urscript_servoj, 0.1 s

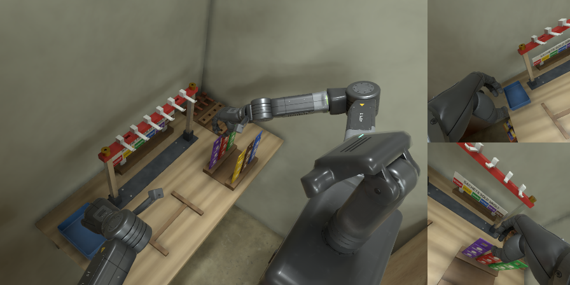R joints 88 79 -109 111 45 -38 56, 466 -390 221, 11 0 -99, 99 0 11, 16, tips 15 31 124, 23 62 125, 6 63 125, -10 40 66, -21 39 59. L joints 83 54 -86 127 43 -71 83, 459 146 323, 14 -17 -98, -99 -1 -14, 31, tips 15 -23 125, 24 -70 125, 6 -70 125, -10 -40 66, -22 -39 59. Torso joints 375. Base. Camera 70 386 1127, 32 -59 -74, -81 -58 11
servoj([1.5394, 1.3839, -1.9017, 1.9306, 0.7886, -0.6683, 0.9713]) # right
rq_move(212) # right
set_thumb([0.015, 0.031, 0.124]) # right
set_index([0.023, 0.062, 0.125]) # right
set_middle([0.006, 0.063, 0.125]) # right
set_ring([-0.010, 0.040, 0.066]) # right
set_little([-0.021, 0.039, 0.059]) # right
servoj([1.4529, 0.9433, -1.5046, 2.2108, 0.7592, -1.2369, 1.4417]) # left
rq_move(172) # left
set_thumb([0.015, -0.023, 0.125]) # left
set_index([0.024, -0.070, 0.125]) # left
set_middle([0.006, -0.070, 0.125]) # left
set_ring([-0.010, -0.040, 0.066]) # left
set_little([-0.022, -0.039, 0.059]) # left
set_torso([0.375])
set_base([0.000, 0.000, 0.0000])

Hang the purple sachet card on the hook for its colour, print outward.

servoj([1.5584, 1.3727, -1.9555, 1.9257, 0.7329, -0.6504, 1.0215]) # right
rq_move(211) # right
set_thumb([0.015, 0.030, 0.124]) # right
set_index([0.023, 0.064, 0.125]) # right
set_middle([0.007, 0.063, 0.125]) # right
set_ring([-0.010, 0.040, 0.067]) # right
set_thumb([0.015, -0.024, 0.125]) # left
set_little([-0.021, -0.039, 0.059]) # left
